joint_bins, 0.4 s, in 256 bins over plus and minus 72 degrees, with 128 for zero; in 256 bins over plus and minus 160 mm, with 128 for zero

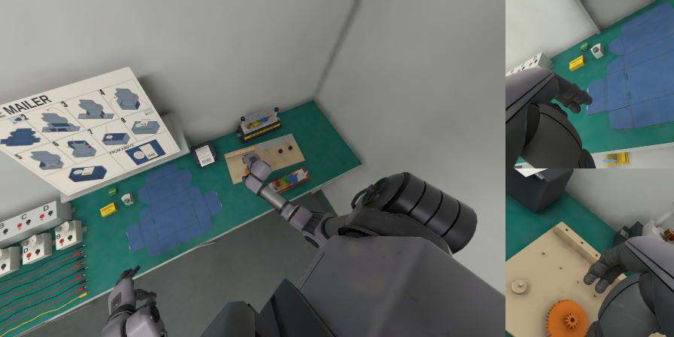R joints -6 -4 86 -22 -47 32, 441 -282 861, 0 1 -100, 92 -39 0, 65, tips 15 7 125, 24 87 125, 5 86 125, -11 40 66, -27 38 60. L joints -20 24 124 14 -65 14, 381 348 1005, 0 0 -100, -100 0 0, 96, tips 15 12 123, 26 -105 124, 5 -106 125, -16 -106 122, -40 -102 103. Torso joints 642. Base. Camera 197 -42 1729, 24 -27 -93, -74 -67 0

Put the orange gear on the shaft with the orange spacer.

129 128 120 126 135 132 173 128 128 128 128 128 128 128 128 128 128 128 128 128 128 128 128 128 128 128 128 128 255 128 128 128 128 128 128 128 128 128 128 128 128 128 128 128 128 128 128 128
